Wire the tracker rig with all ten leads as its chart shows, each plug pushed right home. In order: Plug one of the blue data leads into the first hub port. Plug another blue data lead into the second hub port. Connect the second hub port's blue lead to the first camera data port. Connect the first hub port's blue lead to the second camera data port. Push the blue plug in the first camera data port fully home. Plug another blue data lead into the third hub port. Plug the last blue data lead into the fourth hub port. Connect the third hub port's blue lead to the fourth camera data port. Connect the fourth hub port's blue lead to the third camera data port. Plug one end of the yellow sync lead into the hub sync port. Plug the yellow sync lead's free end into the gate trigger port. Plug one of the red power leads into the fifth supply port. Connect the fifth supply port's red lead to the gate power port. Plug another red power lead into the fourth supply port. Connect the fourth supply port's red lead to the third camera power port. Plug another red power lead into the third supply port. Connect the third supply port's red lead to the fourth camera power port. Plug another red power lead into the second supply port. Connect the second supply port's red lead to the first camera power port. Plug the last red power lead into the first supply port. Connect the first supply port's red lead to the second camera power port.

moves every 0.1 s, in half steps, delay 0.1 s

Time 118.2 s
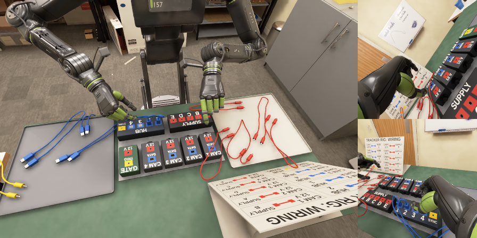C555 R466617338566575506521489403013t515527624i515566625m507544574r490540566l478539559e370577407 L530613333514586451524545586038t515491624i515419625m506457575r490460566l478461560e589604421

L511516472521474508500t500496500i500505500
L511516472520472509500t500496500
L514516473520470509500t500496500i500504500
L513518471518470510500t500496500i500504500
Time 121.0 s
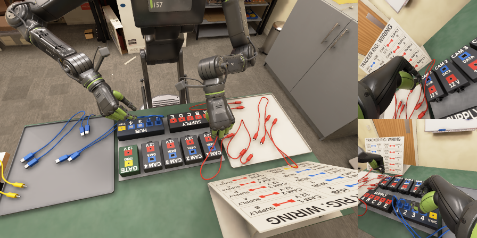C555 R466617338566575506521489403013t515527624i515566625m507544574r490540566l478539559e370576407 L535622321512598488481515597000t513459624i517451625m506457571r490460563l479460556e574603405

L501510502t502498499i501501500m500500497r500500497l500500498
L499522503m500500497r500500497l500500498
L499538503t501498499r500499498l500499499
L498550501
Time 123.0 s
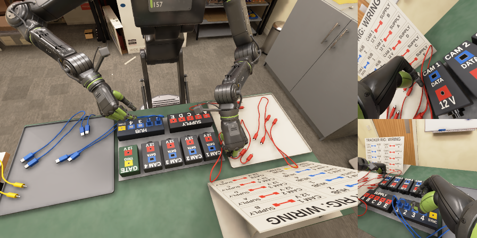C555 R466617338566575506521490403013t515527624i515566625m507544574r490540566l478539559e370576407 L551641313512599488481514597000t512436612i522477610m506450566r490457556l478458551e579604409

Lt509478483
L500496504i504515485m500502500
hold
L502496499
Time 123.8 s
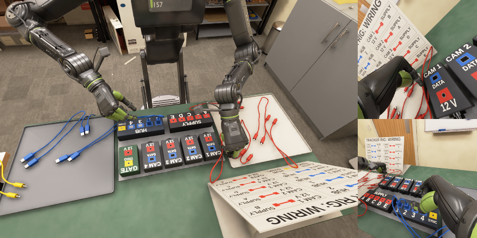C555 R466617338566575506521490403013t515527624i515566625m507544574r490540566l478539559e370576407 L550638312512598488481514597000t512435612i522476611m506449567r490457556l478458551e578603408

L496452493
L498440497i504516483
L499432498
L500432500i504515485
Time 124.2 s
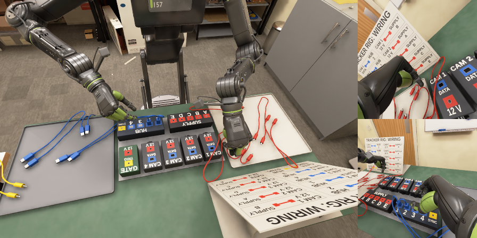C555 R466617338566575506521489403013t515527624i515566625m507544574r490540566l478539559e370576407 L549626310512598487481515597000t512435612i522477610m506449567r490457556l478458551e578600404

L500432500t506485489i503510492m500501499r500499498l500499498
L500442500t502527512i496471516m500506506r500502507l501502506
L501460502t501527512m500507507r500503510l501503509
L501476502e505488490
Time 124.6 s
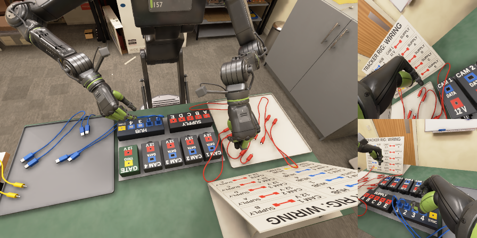C555 R466617338566575506521489403013t515527624i515566625m507544574r490540566l478539559e370576407 L549615310512598488481515597000t510448619i519463620m506454572r490459561l479460556e579596400

Lt503514504i500484506
Lt503511503
Lt504509502
Lt504510501i501494503l500500499
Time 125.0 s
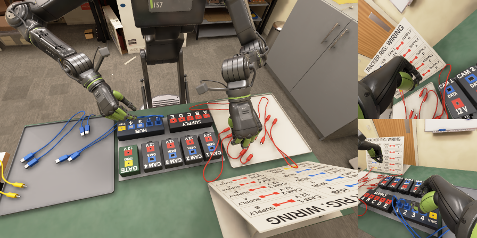C555 R466617338566575506521489403013t515527624i515566625m507544574r490540566l478539559e369576407 L549614310512598488481515597000t509458622i519452624m506456574r490460566l479461560e580595400

R493500500499498503500 Lt503494496i502510496m501500498r500500498l500500498
R479502492498496508500 Lt505471485i506532481m501500497r500500497l501500497
R457504480497492514500 Lt508456471i508543463r500500497
R433510468497488521500 Lt509461473i508538466m500500497r500500497l501499497
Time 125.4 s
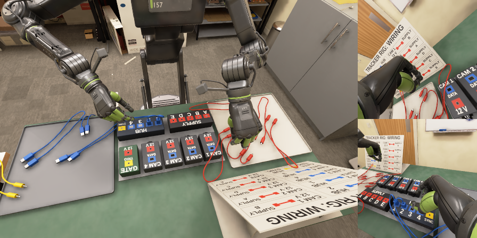C555 R462618337563577507523489403013t515527624i515566625m507544574r490540566l478539559e369574406 L549614310512598488481515597000t510453618i519461620m506456572r490460563l479461557e580595400

R419512461494486525500 Lt508481488i506515487m500500497r500500497
R414514459495486526500 Lt505495499i501492508m500500498l501500498
R414514459494484528500 Lt504502503i500487512m500500498r500499497l500500498
R414514459492484529500 Lt502508505i499483513m500500497l500500498
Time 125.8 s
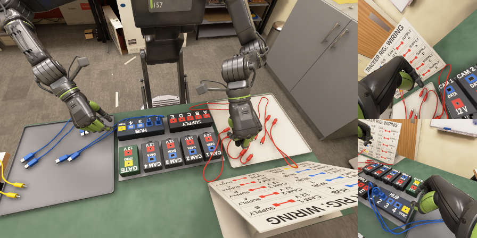C555 R441622326544589510537492407013t515527624i515566625m507544574r490540566l478539559e366565404 L549614310512598488481515597000t511441612i522477610m506453570r490460560l479460554e580595400

R412516460492484529500 Lt501515507i500481512m500500497r500499497l500500498
R412516460492484529500 Lt500523509i500477513m500500497r500499497l500499498
R414516459492486529500 Lt501521508i503482509m500500497l500499498
R414516459489486528500 Lm500502499r500498499l500499499
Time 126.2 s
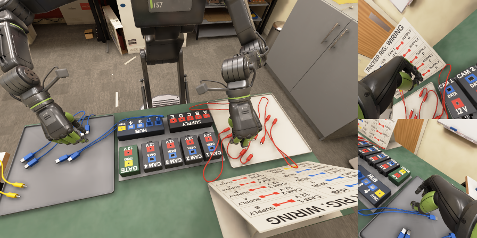C555 R424626318526596509547495412013t515527624i515566625m507544574r490540566l478539559e367565402 L549614310512598488481515597000t510456619i522456623m506453566r490459557l479460552e580595400

R415516461489486528500 Lm500503500r500499502l500500501
R416516463489488528500 Lt503481492i503519489m500503502r500500503l501500503
R428512467491490524500 Lt507462478i507536472m500501501l501500502
R449508478493492516500 Lt509455468i512541460m500500499r499500500l500499500
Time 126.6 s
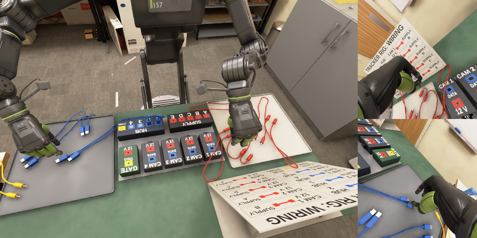C555 R404630309506600503556499417013t515527624i515566625m507544574r490540566l478539559e370569399 L549614310512598488481515597000t510461621i518456623m506456566r490458559l479459553e580595400

R472504489495496510500 Lt510466477i511529474m500500497r499499497l500500498
R489500497 Lt506491495i503500502m500500497l500500498
Lt503502503i500486514m500499498l500499498
Lt502508505i498485513r500499498l500499498
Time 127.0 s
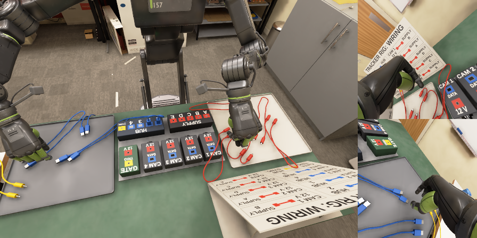C555 R398632306500600500559500419013t515527624i515566625m507544574r490540566l478539559e371570397 L549614310512598488481515597000t512439610i523480606m506453565r490457557l478459552e580595400

Lt500515508i500481513r500499498l500499498
Lt499521509i500478513m500500498r500499498l500499498
Lt500523509i500477512m500501498r500499498
R502496503 Lm500503500r500500501l501501501
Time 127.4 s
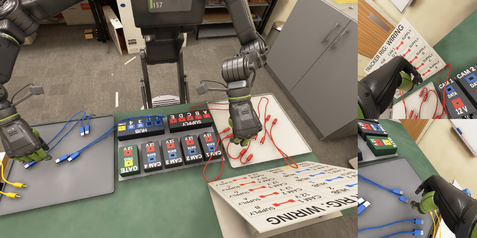C555 R398632306500600500559500419013t515527624i515566625m507544574r490540566l478539559e371570397 L549614310512598488481515597000t510454617i521460621m506452562r490456554l478457549e580595400

Lt501509503i500492503m500503503r500501503l501502503
R502496503 Lt503483493i503518490m500503505r500502505l501502504
Lt507462479i507538473
Lt509456469i512541461m500500501r500500501l500500501
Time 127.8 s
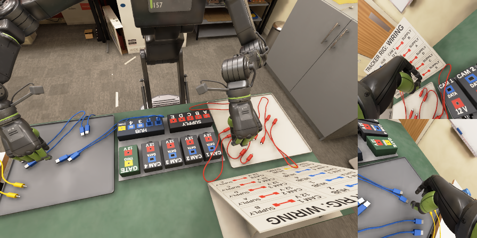C555 R398631306500600500559500419013t515527624i515566625m507544574r490540566l478539559e371570397 L549614310512598488481515597000t510461620i518455623m506456566r490458558l478459552e580595400

Lt509466478i511530474m500500497r500499497l500499498
Lt505493496i503498502m500500497r500499497
Lt502504504i499486514m500499498
Lt502509506i497484514m500499498r500499498l500499498
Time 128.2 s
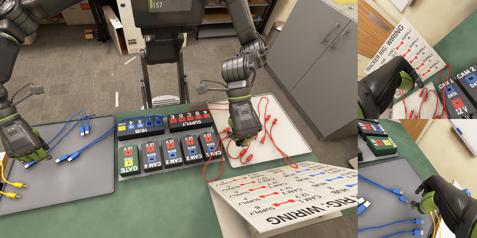C555 R398631306500600500559500419013t515527624i515566625m507544574r490540566l478539559e371570397 L549614310512598488481515597000t511440609i524481605m506454565r490457556l478459551e580595400

Lt501514508i500480515r500499498
Lt500520509i500477514m500499498r500499498l500499498
Lt500522509i501477512m500501498r499499498l500499499
Lt500516505m500503500r500500501l501501502
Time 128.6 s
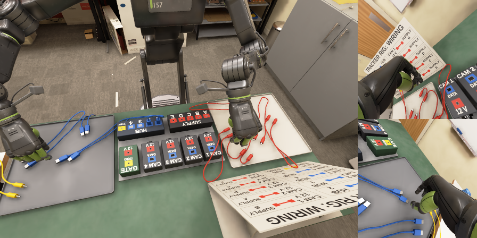C555 R398631306500600500559500419013t515527624i515566625m507544574r490540566l478539559e371570397 L549614310512598488481515597000t510454618i521460621m506452562r490456554l478457549e580595400

Lt501509503i500492503m500503503r500501504l501502504
Lt503487495i500516491m500502505r500502505l501502505
Lt506465482i505535475l501501503
R502500503 Lt509454469i512543459m500500501r500500501l501500500
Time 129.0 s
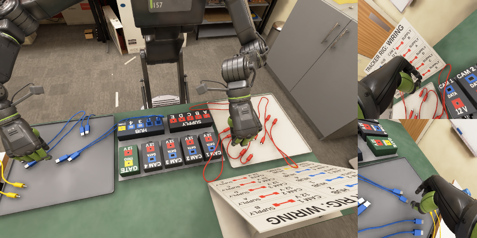C555 R398631306500600500559500419013t515527624i515566625m507544574r490540566l478539559e371570397 L549614310512598488481515597000t510462620i518455623m506455565r490458558l478459553e580595400

R506512506 Lt510462475i512534470m500500497r500499497l500499498
R510528508 Lt506490494i504502499r500499497
R515548512 Lt503502503i500487514m500499498l500499498
R517558513e509520499 Lt502508505i498484514r500499498l500499498
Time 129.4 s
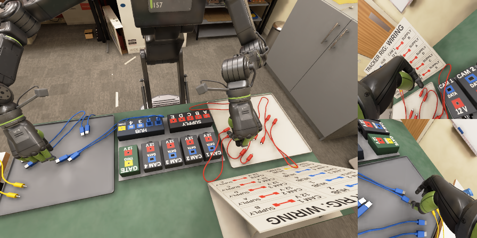C555 R400638307500600500559500419013t515527624i515566625m507544574r490540566l478539559e372573398 L549614310512598488481515597000t511440610i523480606m506453564r490457556l478458551e580595400

R515550512500502500500 Lt501513507i500481514r500499498
R510536508 Lt500519508i500478513m500499498r500499498l500499498
R506524506 Lt500523509i501476513m500500498r499499498l500499498
R502514503 Lt500518506i502483508m501503499r500500501l500500501
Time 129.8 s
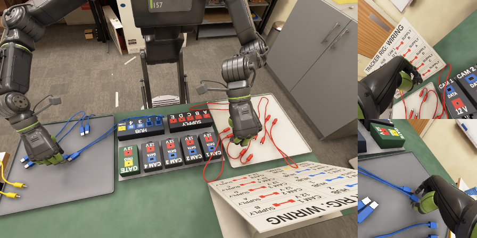C555 R402647309500600500558500419013t515527624i515566625m507544574r490540566l478539559e373576398 L549614310512598488481515597000t510455618i522457622m506452562r490456554l478457549e580595400

R499508503 Lt501511504m501504502r500501503l501502503
R501504502 Lt502490497i501512494m500503505r500502505l501502505
Lt506468485i505534478
Lt509454469i505543461m500500502r500500501l501500501
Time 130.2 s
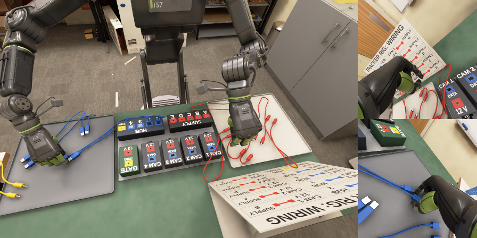C555 R402649309500600500558500418012t515527624i515566625m507544574r490540566l478539559e374577397 L549614310512598488481515597000t511454618i521461620m506456566r490458558l478459553e580595400

Lt509466475i507529474m500500498r500499498l500500499
Lt507486491i508511490l500499498
Lt504499501i501491510m500499498r500499498l500499498
Rt500504500i500496500 Lt502505505i499487513m500499498r500499498l500499498
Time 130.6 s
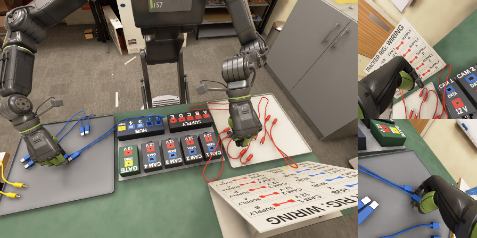C555 R402649308501600500558500418012t515527624i515566625m507544574r490540566l478539559e374577397 L549614310512598488481515597000t512438609i524481604m506453565r490457557l478458552e580595400

Lt501510506i499482514r500499498l500499498
Ri500495500 Lt500516508i500481513m500499498r500499498
Rt500503500i501494500 Lt500522509i501477513m500500498r499499498l500499498
Rt500503500i501494500 Lt500522508i503481509m500502499l500500499
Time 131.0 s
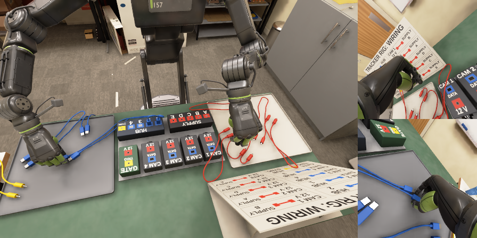C555 R402648308501600500558499418008t515531624i515564626m507544574r490540566l478539559e374577397 L549614310512598488481515597000t511449615i520463620m506452562r490456555l478457550e580595400

Rt500503500i501493499 Lt501515505m500503501r500501502l501501502
Rt500504500i501491499 Lt501507502m500503503r500502504l501502504
Rt499500500i500495499 Lt503480492i503521488m500502505r500502505l501502505
Rt500504499i501491498m500500499 Lt507460478i507540470m500501503l501501503
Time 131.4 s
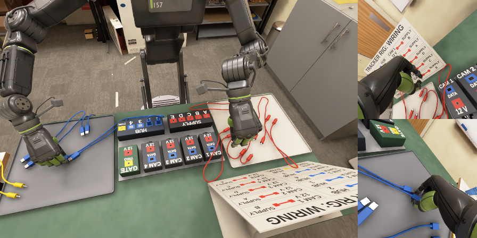C555 R402648308501600499558499418005t515533625i515561627m507544574r490540566l478539559e374577397 L549614310512598488481515597000t512462620i519453624m506455565r490458558l478459552e580595400

Rt501509497i502488496m500500497r500500497l500500498 Lt509456470i512541461m500501500r500499500l501500500
Rt501512496i502486495l501500497 Lt509469480i510528476m500500497r500499497l500499498
Rm500500497r500500497 Lt504495497i502496505m500499498
Rt501512496i503485495m500500497r500500497l501501498 Lt502504504i499485515m500499498r500499498l500499498
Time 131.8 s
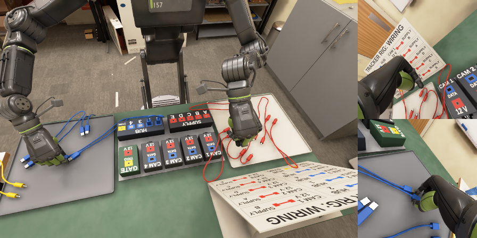C555 R402648308501600500558499418003t515534624i515560626m507544572r490540563l479539557e374577397 L549614310512598488481515597000t511439608i524482602m506453564r490457557l478459552e580595400

Rt501511497m500500497r500500497l500500498 Lt501510506i499481515r500499498l500499498
Rm500500497r500500497l500500498 Lt500516508i500481513r500499498
Rt501512497m500500497r500500497l500500498 Lt500521509i502479512m500500498r500499498l500499498
Rt501514496i502483494m500500497l500501498 Lt500521508i503481509m500501498
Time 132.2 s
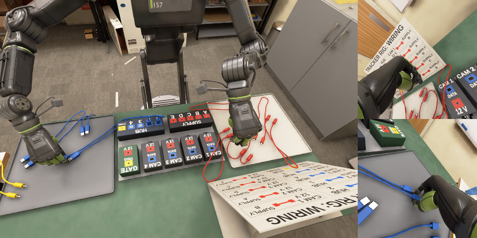C555 R402648308501600500558499418003t516534624i516560626m507544568r491540560l479540554e374577397 L549614310512598488481515597000t511449615i520463619m506453563r490456555l478457550e580595400

Ri502482494m500500497r500501498l500501498 Lm500502501r500501501l501501501
R501500506m500500497l500501498 Lt501506502i499496502m500503503r500502504l501502504
R500496504m500500497r499501498 Lt504479491i503523487m500502505r500502505
R500486504m500501498r499501499l500501499 Lt508459476i507541468m500501503r500501503
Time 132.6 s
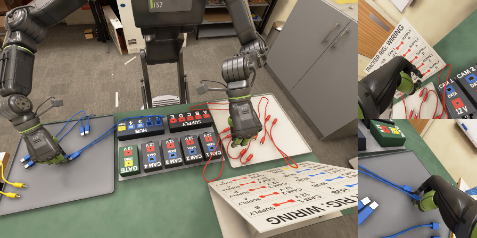C555 R402648308501600500558499418003t515534624i515559626m507544564r491541558l478541552e374577397 L549614310512598488481515597000t511465621i521449626m506455564r490458557l478459552e580595400

R502474503i503483494 Lt509458471i512540462m501500500r500499499l501500500
R501470502 Lt509472482i510523480m500500497l500499498
R501474502r500502499 Lt504495498i502495507m500499498r500499497
R501482502 Lt503503504i499485515m500499498l500499498
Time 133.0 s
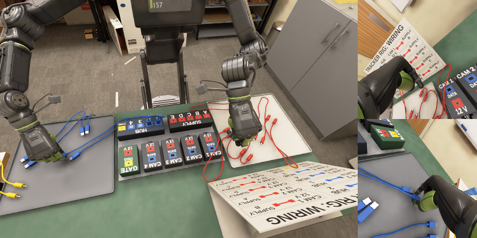C555 R402644309500600500558500419004t515534624i516559626m507545563r490542557l478542551e372574398 L549614310512598488481515597000t511440609i524481605m506453564r490457557l478458551e580595400

Lt502509506i500481515r499499498l500499498
Lt500516508i501481512r499499498
Lt499522509i501478513m500500498r500499498l500499498
Lt500522508i503481509m500501499r500499499l500500499
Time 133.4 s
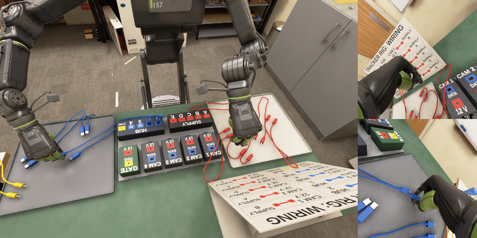C555 R402643309500600500558500418004t515534624i516559626m507545563r490543556l478542551e372574398 L549614310512598488481515597000t511449615i521462620m506452562r490456555l478457549e580595400

Li499488505m500503501r500501502l501501502
R505496497 Lt502491497i498514492m500503504r500502504l501502504
R510498486 Lt506467483i506533476r500502504l501502504
R512502478500498500500 Lt510454469i512543459r500500502l501501502
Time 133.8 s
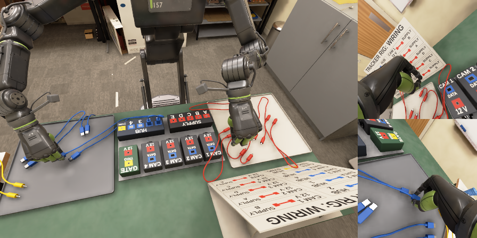C555 R403643308500600500558500418004t515534624i516559626m507545563r490543556l478542551e372574398 L549614310512598488481515597000t510462620i518455623m506455564r490458557l478459551e580595400

R512510478 Lt510463476i511532471m500499497r500499498l500499498
R510514482 Lt505490494i503502499m500500497l500499498
R508516490 Lt503503504i500486514m500499498l500499498
R505516497 Lt502509506i497483515m500499498r500499498l500499498
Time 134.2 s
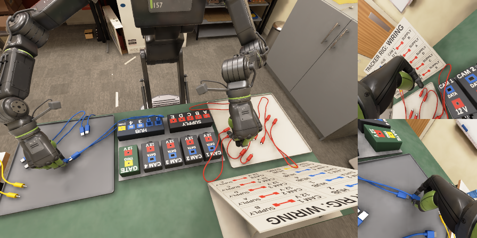C555 R405646303501600500559500419004t515534624i516559626m507545563r490543556l478542551e377579393 L549614310512598488481515597000t512440610i523479606m506453564r490457556l478458551e580595400

R502514499 Lt501514507i500480514m500499498r500499498
R501510502 Lt500519508i500478514m500500498r500499498l500499498
Lt500524509i500475514r499499498l500499499
Lt501518506m500503500r500500501l501501502
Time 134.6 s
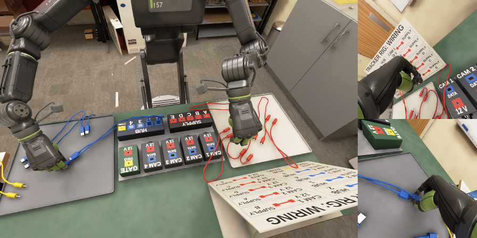C555 R405648302501600500559500419003t516534624i516559626m507545563r490543556l478542551e378580392 L549614310512598488481515597000t510456618i522457623m506452561r490456554l478457548e580595400

Li500491504m500503503r500501503l501502504
Lt503487496i500516492m500503505r500502505l501502505
Rt501513496i502487495 Lt506465483i506536475
R500500504t501505498i501494498 Lt509454469i512543458m500500501r500500501l500500501
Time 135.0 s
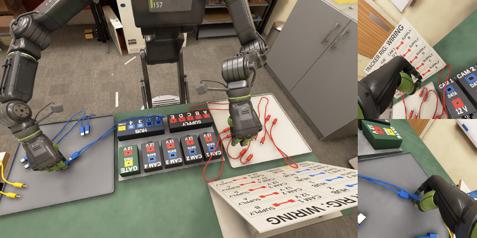C555 R405648302501600500559499419003t516533624i516559626m507545563r490543556l478542551e378580392 L549614310512598488481515597000t511463620i518456623m506456565r490458558l478459553e580595400

R500494504499498503500t500499500i500501500 Lt509461475i512534468m500500497r500499497l500499498
R502492503495500510500t500497500i500503500 Lt506489493i504502498r500499497
R505490504487500520500t500496500i500504500 Lt503502503i500486514m500499498l500499498
R507492507481500526500 Lt502508506i497483515m500499498r500499498l500499498
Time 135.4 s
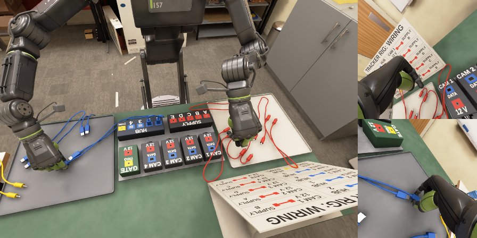C555 R405647302495600497559500419007t516531625i516561626m507545563r490543556l478542551e377579393 L549614309512598488481515597000t512439609i524481604m506453564r490457556l478458551e580595400

R508496509481500526500t500499500i499503500m500500501r500500501l500500501 Lt501513507i500480515r500499498
R509498506481500526500t500501500m500499503r500498502l500498502 Lt500519508i500478514m500500498r500499498l500499498
R506500506482500528500i500500499m500498504r500499504l501498503 L501498502t500524509i500476513m500500498r499499498
R506498506482498528500m500497505r500499503l501497504 Lm500502500r500500501l501501501
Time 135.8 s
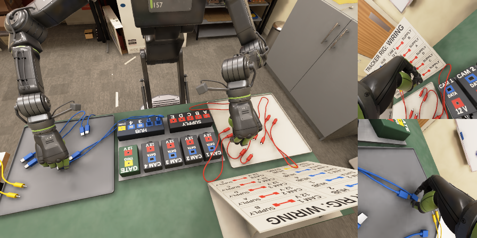C555 R406647303476595483559500419010t516529624i515565626m507544565r490542557l478541552e374577396 L549614310512598488481515597000t510452616i521461621m506452562r490456554l477457549e580595400

R508500505481498526500t499501500i500499500m499500507r500499506l501499505 Lt501511504m500503503r500501503l501502503
R506500506479500527500l500500504 Lt503487496i500516492m500503505r500502505l501502505
R506500506480500529500i500499500r500499505 Lt506465482i506536475
R505500504480500529500m500500502r500500502l500500502 Lt510454469i513543459m500500501r500500501l501500501
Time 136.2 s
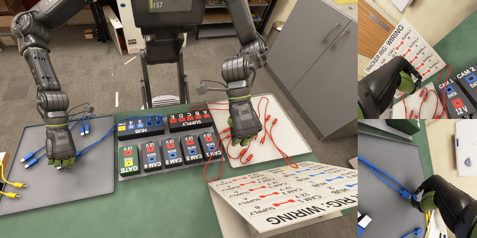C555 R406647303456583467559500419008t515531624i515564626m506544572r490540564l478539558e375583400 L549614310512598488481515597000t510460620i518456623m506456565r490458558l478459553e580595400

R505502504480500529500m500500502r500500502 Lt509462475i512534469m500500497r500499497l500499498
R505502504482500528500 Lt506489494i504503498r500499497
R503502505481500526500 Lt503503503i500486514m500499498l500499498
R502502503487500517500 Lt502509506i497483515m500499498r500499498l500499498
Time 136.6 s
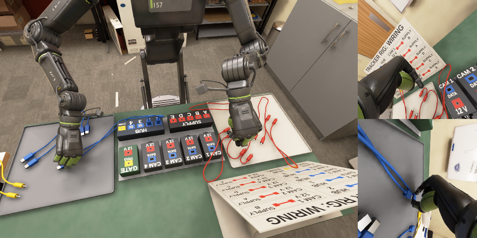C555 R406647303440567456559500419008t515531624i516563625m506543574r490540566l478539559e379590403 L549614310512598488481515597000t512440610i523480607m506453564r490457556l478458551e580595400

R502504503495500508500 Lt501513507i500480514r500499498
R501502502 Lt500519508i500477514m500500498r500499498l500499498
R501502502 Lt500524509i500475514m500500498r499499498l500499498
Lt501518506m501502500r500500501l501501501
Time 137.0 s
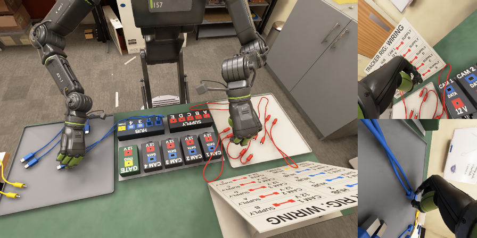C555 R406648303438565455559500419008t515531624i516563625m506543574r490540566l478539559e380592404 L549614310512598488481515597000t510456617i522457623m506453561r490456554l478457549e580595400

Lm501503503r500501504l501502503
Lt502488496i499516492m500503505r500502505l501503505
R501498502 Lt506465483i506536476
R501500502 Lt509454470i512544459m500500501r500500501l501500501
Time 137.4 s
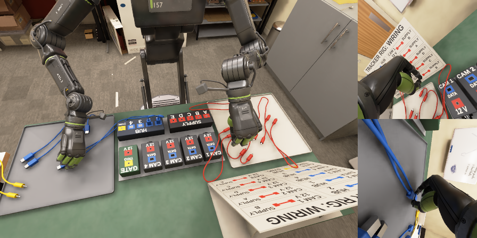C555 R406648303438565455559500419008t515531624i516563625m506543574r490540566l478539559e380592404 L549614310512598488481515597000t511462620i517455623m506456565r490458558l478459553e580595400

Lt509464477i512534471m500500497r500499497l500499498
R501500502 Lt506489493i504503497r500499497
Lt503503503i500486513m500499498l500499498
Lt502509506i499480516m500499498r500499498l500499498
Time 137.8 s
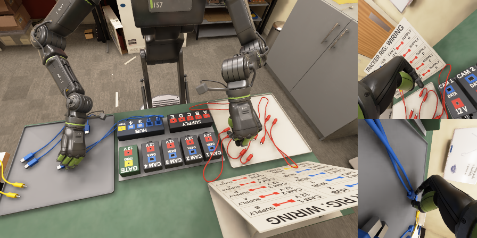C555 R406649303438565455559500419008t515531624i516563625m506543574r490540566l478539559e380592404 L549614310512598488481515597000t512440610i523480606m506453564r490457556l478458551e580595400

Lt501515508i500479516r500499498
Ri499500500 Lt500521509i501477515m500500498r500499498l500499498
Lt500523509i503480510m500501498r499499498l500499499
Lm500502501r499500502l501501502
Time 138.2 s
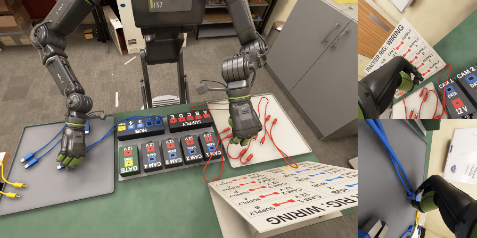C555 R406649303438565455559500419008t515531624i515563625m506543574r490540566l478539559e380592404 L549614310512598488481515597000t511459619i523454624m506453561r490456554l478457549e580595400

Lt501508503i499494502m500503504r500501504l501502504
R500496504500494500500 Lt503480492i503521488m500502506r500502505l501502504
R500496504500488500500i500499500 Lt507460477i507539470m500501504
R499494503498482501500 Lt509456469i512541460m501500500r499500500
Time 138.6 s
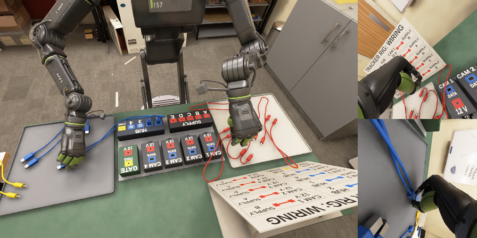C555 R406649303440565452562500422008t515531624i515563625m506543574r490540566l478539559e379591404 L549614310512598488481515597000t509456618i519462620m506456566r490458558l478459553e580595400

R498494504498476501500 Lt510469480i510526477m500500497r500499497l500499498
R499496506500472500500 Lt505494497i502496505m500499498
R499498506500474500500 Lt503503504i499485516m500499498
R498498504500480500500 Lt502509505i499480516r500499498l500499498
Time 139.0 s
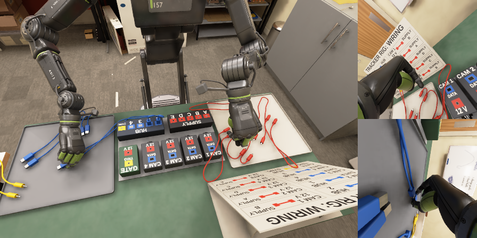C555 R406649303449564443575500433007t515531624i515562625m506543574r490540566l478539559e376586405 L549614310512598488481515597000t512440609i523480606m506453565r490457556l478458551e580595400

R499498503500488500500 Lt500516508i500481513r500499498
R501496502500494500500 Lt499522509i501478512m500500498r500499498l500499498
Lt500523509i503481509m500501498r500499499
Lm500503501r500500502l501501502
